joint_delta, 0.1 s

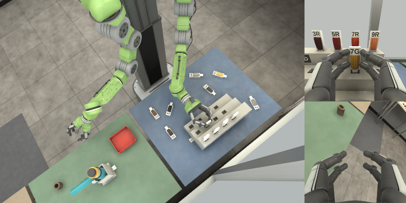R joints 66 -20 38 90 136 76 -118, 199 -685 109, -6 -74 -67, -82 -35 45, 40, tips 18 -28 146, 18 28 146, -18 28 146, -18 -29 147. L joints -45 -2 19 64 66 54 -2, 597 -69 130, 100 0 1, 0 -100 -2, 22, tips 18 18 146, 18 -20 146, -18 -19 146, -18 19 146. Torso joints 745. Base. Camera 743 -358 1257, -35 11 -93, 59 80 -13

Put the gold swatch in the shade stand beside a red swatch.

R500500500500500500500499t500501500i500500500m500500500r500500500 L500508490489487503516487t500501500i500501500m500501500r500499500 B500500500
